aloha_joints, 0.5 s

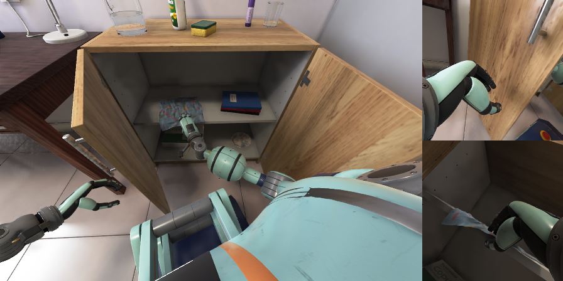R joints 20 17 -41 86 -67 -36 91, 663 -110 447, 81 1 -58, 58 2 81, 18, tips 16 31 125, 21 64 126, 4 64 126, -13 61 122. L joints 43 79 -82 121 -39 5 152, 392 200 467, -10 -73 -68, -97 23 -10, 36, tips 14 -22 125, 21 -72 125, 4 -73 125, -13 -73 122. Torso joints 20. Camera 113 -31 960, 58 -26 -77, -40 -92 1
[0.743, 1.380, -1.436, 2.107, -0.686, 0.096, 2.654, 0.37, 0.014, -0.022, 0.125, 0.021, -0.072, 0.125, 0.004, -0.073, 0.125, -0.013, -0.073, 0.122, 0.352, 0.290, -0.708, 1.495, -1.166, -0.622, 1.585, 0.19, 0.016, 0.031, 0.125, 0.021, 0.064, 0.126, 0.004, 0.064, 0.126, -0.013, 0.061, 0.122, 0.020]

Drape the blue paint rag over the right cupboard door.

[0.745, 1.379, -1.438, 2.107, -0.687, 0.096, 2.655, 0.38, 0.015, -0.022, 0.125, 0.020, -0.072, 0.125, 0.004, -0.073, 0.125, -0.013, -0.072, 0.122, 0.348, 0.295, -0.706, 1.515, -1.144, -0.628, 1.561, 0.01, 0.015, 0.040, 0.125, 0.021, 0.051, 0.125, 0.004, 0.052, 0.126, -0.012, 0.050, 0.121, 0.020]
